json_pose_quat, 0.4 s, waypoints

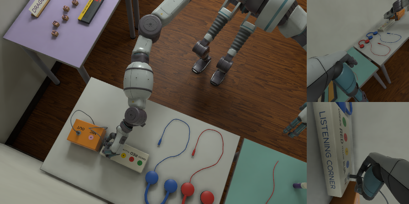R 1158 -100 841, 51 -62 -60, 81 57 10, 0, tips 23 48 132, 28 68 134, 9 55 81. L 530 554 1003, 0 0 -100, -100 0 0, 119, tips 21 13 152, 30 -130 154, 6 -130 154. Base. Camera 1168 222 2106, -26 -20 -94, -61 79 0
{"right": {"position": [1.158, -0.100, 0.841], "rotation": [0.416, 0.432, 0.783, -0.165], "gripper": 0.000, "thumb": [0.023, 0.048, 0.132], "index": [0.028, 0.068, 0.134], "middle": [0.009, 0.055, 0.081]}, "left": {"position": [0.530, 0.554, 1.003], "rotation": [0.000, -0.707, 0.707, -0.001], "gripper": 0.119, "thumb": [0.021, 0.013, 0.152], "index": [0.030, -0.130, 0.154], "middle": [0.006, -0.130, 0.154]}, "base": [0.000, 0.000, 0.000]}

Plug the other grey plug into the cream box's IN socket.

{"right": {"position": [1.158, -0.101, 0.823], "rotation": [0.415, 0.431, 0.784, -0.168], "thumb": [0.028, 0.066, 0.122], "index": [0.032, 0.050, 0.124], "middle": [0.009, 0.056, 0.079]}, "left": {"position": [0.531, 0.553, 1.002], "rotation": [0.000, -0.707, 0.707, 0.000]}}
